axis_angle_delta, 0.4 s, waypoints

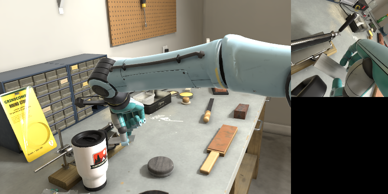R 888 411 65, -8 -13 -99, 95 -31 -3, 22, tips 20 28 128, 20 83 130, 8 52 85, -11 49 75, -25 47 68. Camera 209 499 441, 92 -21 -33, -24 -97 -6

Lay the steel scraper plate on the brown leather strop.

position: -0.9 -15.7 0.3; rotation: 0.09 -0.04 1.00 25.8; gripper: 0.7; thumb: 0.0 0.4 -0.1; index: 0.1 -0.4 -0.1; middle: 0.0 0.0 0.0; ring: 0.0 0.0 0.0; little: 0.0 0.0 0.0
